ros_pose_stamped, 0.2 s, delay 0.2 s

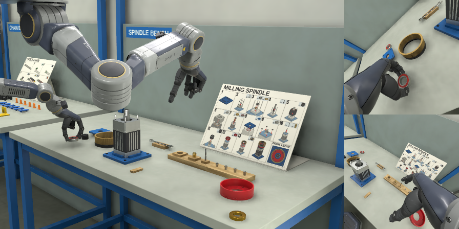R 463 -349 1153, -8 33 -94, 97 26 0, 96, tips 15 -12 123, 24 106 124, 6 106 126, -10 41 66, -22 39 59. L 451 277 889, 0 0 -100, -100 0 0, 40, tips 15 -19 124, 23 -74 125, 6 -74 125, -10 -42 57, -22 -42 51. Base. Camera -468 -1222 1382, 70 68 -22, 70 -71 1
right_pose: {position: {x: 0.4635, y: -0.3489, z: 1.1526}, orientation: {x: -0.601, y: -0.780, z: -0.108, w: 0.137}}
right_gripper: {position: 0.0960}
right_thumb: {thumb_x: 0.0145, thumb_y: -0.0124, thumb_z: 0.1225}
right_index: {index_x: 0.0238, index_y: 0.1055, index_z: 0.1244}
right_middle: {middle_x: 0.0058, middle_y: 0.1061, middle_z: 0.1259}
right_ring: {ring_x: -0.0098, ring_y: 0.0407, ring_z: 0.0656}
right_little: {little_x: -0.0217, little_y: 0.0394, little_z: 0.0592}
left_pose: {position: {x: 0.4512, y: 0.2772, z: 0.8894}, orientation: {x: -0.709, y: 0.706, z: 0.000, w: 0.001}}
left_gripper: {position: 0.0401}
left_thumb: {thumb_x: 0.0151, thumb_y: -0.0187, thumb_z: 0.1241}
left_index: {index_x: 0.0234, index_y: -0.0736, index_z: 0.1253}
left_middle: {middle_x: 0.0060, middle_y: -0.0740, middle_z: 0.1252}
left_ring: {ring_x: -0.0096, ring_y: -0.0416, ring_z: 0.0566}
left_little: {little_x: -0.0217, little_y: -0.0416, little_z: 0.0512}
base: {forward: 0.0000, left: 0.0000, turn_left: 0.000}

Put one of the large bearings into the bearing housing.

right_pose: {position: {x: 0.4634, y: -0.3489, z: 1.1527}, orientation: {x: -0.601, y: -0.780, z: -0.109, w: 0.136}}
right_thumb: {thumb_x: 0.0146, thumb_y: -0.0124, thumb_z: 0.1225}
right_index: {index_x: 0.0238, index_y: 0.1055, index_z: 0.1246}
right_middle: {middle_x: 0.0059, middle_y: 0.1063, middle_z: 0.1258}
right_ring: {ring_x: -0.0098, ring_y: 0.0407, ring_z: 0.0657}
right_little: {little_x: -0.0209, little_y: 0.0397, little_z: 0.0593}
left_pose: {position: {x: 0.4512, y: 0.2765, z: 0.8979}, orientation: {x: -0.708, y: 0.706, z: 0.000, w: 0.001}}
left_gripper: {position: 0.0256}
left_thumb: {thumb_x: 0.0160, thumb_y: -0.0312, thumb_z: 0.1220}
left_index: {index_x: 0.0227, index_y: -0.0673, index_z: 0.1243}
left_middle: {middle_x: 0.0060, middle_y: -0.0684, middle_z: 0.1236}
left_ring: {ring_x: -0.0106, ring_y: -0.0426, ring_z: 0.0556}
left_little: {little_x: -0.0215, little_y: -0.0418, little_z: 0.0507}
